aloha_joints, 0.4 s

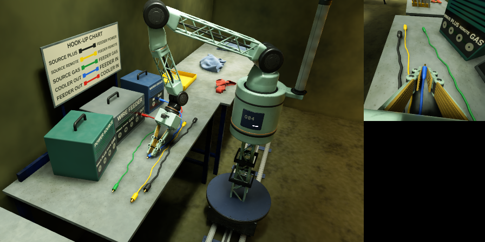R joints 58 66 135 -34 -59 -17, 513 -460 29, 66 -15 -73, -21 -98 0, 17. Torso joints 333. Base. Camera 1588 153 1006, -78 -32 -53, -40 91 4
[1.010, 1.155, 2.355, -0.600, -1.034, -0.304, 0.10, 0.333, 0.000, 0.000, 0.000]

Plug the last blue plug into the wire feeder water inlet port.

[1.012, 1.141, 2.365, -0.596, -1.032, -0.299, 0.00, 0.333, 0.000, 0.000, 0.000]
